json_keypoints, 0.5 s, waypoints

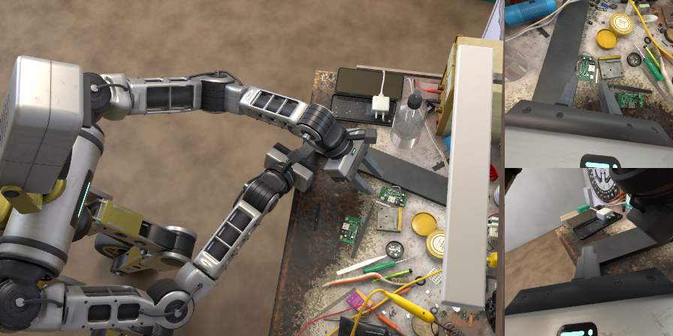R 522 289 46, 42 85 -31, 90 -44 -1, 0. L 663 212 50, 64 -19 -75, -28 -96 0, 38. Camera 608 -409 1342, -15 42 -89, 98 19 -7
{"right": {"points": [472.1, 186.1, 82.8, 513.4, 293.0, 45.9, 531.3, 284.1, 45.8]}, "left": {"points": [586.5, 235.0, 139.6, 655.0, 184.4, 50.2, 671.5, 240.0, 50.2]}}

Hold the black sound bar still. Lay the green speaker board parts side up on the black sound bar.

{"right": {"points": [475.4, 190.9, 79.3, 516.6, 297.7, 41.9, 534.5, 288.9, 41.7]}, "left": {"points": [588.1, 234.7, 132.7, 657.2, 182.9, 44.5, 673.9, 238.4, 44.0]}}
